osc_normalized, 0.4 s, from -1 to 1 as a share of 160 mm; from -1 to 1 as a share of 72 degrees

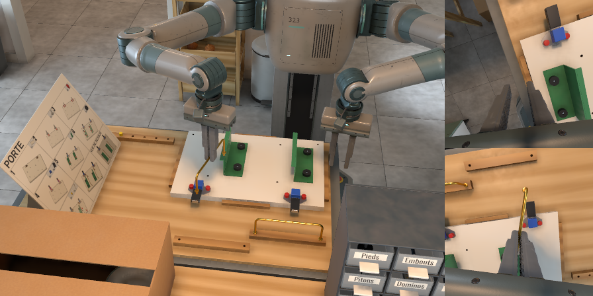R 639 -256 980, 1 0 -100, -29 -96 0, 5. L 564 100 930, 0 0 -100, -18 -98 0, 30. Base. Camera 1725 -68 1935, -76 -11 -65, -13 99 -1

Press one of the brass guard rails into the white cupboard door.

[-0.633, -0.094, -0.104, 0.002, -0.003, 0.122, 1.00, -0.001, -0.002, 0.000, 0.000, 0.000, 0.000, 0.53, 0.000, 0.000, 0.000]
